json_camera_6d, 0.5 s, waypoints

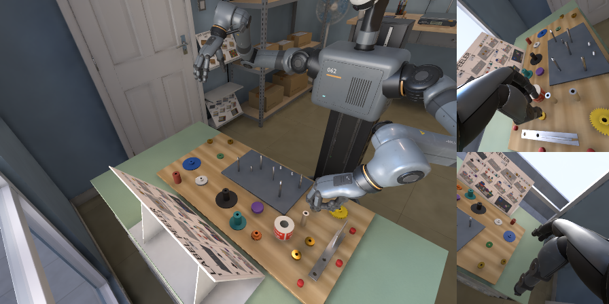R -60 -314 913, 6 77 64, -70 49 -52, 96, tips 17 -13 122, 29 106 123, 6 107 125, -18 107 121. L 261 144 611, 7 77 63, 95 15 -28, 18, tips 17 -29 124, 25 -64 124, 6 -64 124, -13 -40 67. Base. Camera 662, -6 -77 -64
{"right": {"position": [-0.060, -0.314, 0.913], "rotation": [0.707, 0.414, -0.572, -0.704, 0.488, -0.517], "gripper": 0.096, "thumb": [0.017, -0.013, 0.122], "index": [0.029, 0.106, 0.123], "middle": [0.006, 0.107, 0.125], "ring": [-0.018, 0.107, 0.121]}, "left": {"position": [0.261, 0.144, 0.611], "rotation": [0.315, -0.619, 0.720, 0.947, 0.152, -0.283], "gripper": 0.018, "thumb": [0.017, -0.029, 0.124], "index": [0.025, -0.064, 0.124], "middle": [0.006, -0.064, 0.124], "ring": [-0.013, -0.040, 0.067]}, "base": [0.000, 0.000, 0.000]}

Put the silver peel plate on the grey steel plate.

{"right": {"position": [-0.060, -0.314, 0.913], "rotation": [0.707, 0.415, -0.572, -0.704, 0.488, -0.517], "gripper": 0.096, "thumb": [0.017, -0.013, 0.122], "index": [0.029, 0.106, 0.124], "middle": [0.006, 0.107, 0.125], "ring": [-0.018, 0.107, 0.121]}, "left": {"position": [0.306, 0.201, 0.608], "rotation": [0.698, -0.490, 0.523, 0.714, 0.412, -0.566], "gripper": 0.019, "thumb": [0.017, -0.028, 0.124], "index": [0.025, -0.064, 0.125], "middle": [0.006, -0.064, 0.124], "ring": [-0.013, -0.040, 0.067]}, "base": [0.000, 0.000, 0.000]}
